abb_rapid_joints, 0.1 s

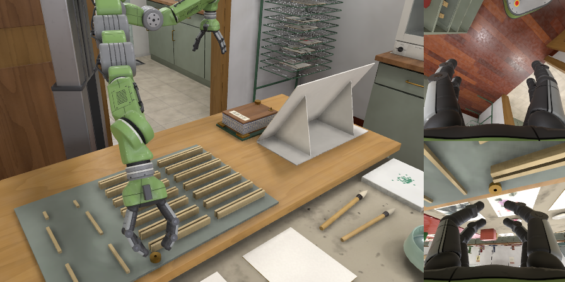R joints 76 32 32 19 20 -58 -81, 267 -866 68, 19 -52 -84, 94 33 1, 34, tips 18 -25 147, 18 25 147, -18 25 146, -18 -25 146. L joints 24 -25 87 50 60 -148 17, 438 353 169, 0 0 -100, -94 33 0, 126, tips 19 74 147, 18 -74 147, -18 -74 147, -18 74 147. Torso joints 799. Base. Camera 352 -1447 651, 5 87 -49, 100 -5 2
T_ROB_R: MoveAbsJ [75.5,32.1,31.7,19.4,19.7,-58.4,-81.0], vmax, fine, tool0;
T_ROB_R: g_MoveTo 33.9;
T_ROB_R: Set_thumb [18.2,-25.0,146.6];
T_ROB_R: Set_index [18.4,24.8,146.5];
T_ROB_R: Set_middle [-18.4,24.6,146.3];
T_ROB_R: Set_ring [-18.4,-24.5,146.1];
T_ROB_L: MoveAbsJ [23.9,-25.0,87.4,50.1,60.4,-148.0,16.8], vmax, fine, tool0;
T_ROB_L: g_MoveTo 126.1;
T_ROB_L: Set_thumb [18.8,74.3,147.0];
T_ROB_L: Set_index [18.4,-74.2,146.7];
T_ROB_L: Set_middle [-18.4,-73.8,146.8];
T_ROB_L: Set_ring [-18.4,73.7,146.5];
Set_torso [799.0];
Set_base [0.0,0.0,0.0];

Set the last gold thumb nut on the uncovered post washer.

T_ROB_R: MoveAbsJ [75.5,32.2,31.5,19.3,19.6,-58.3,-81.0], vmax, fine, tool0;
T_ROB_R: g_MoveTo 34.2;
T_ROB_R: Set_index [18.4,24.8,146.6];
T_ROB_R: Set_middle [-18.4,24.9,146.3];
T_ROB_R: Set_ring [-18.4,-24.8,146.2];
T_ROB_L: Set_thumb [18.8,73.6,146.5];
T_ROB_L: Set_index [18.4,-74.1,146.7];
T_ROB_L: Set_middle [-18.4,-73.0,146.9];
T_ROB_L: Set_ring [-18.4,73.5,146.4];
Set_base [0.1,0.1,0.0];
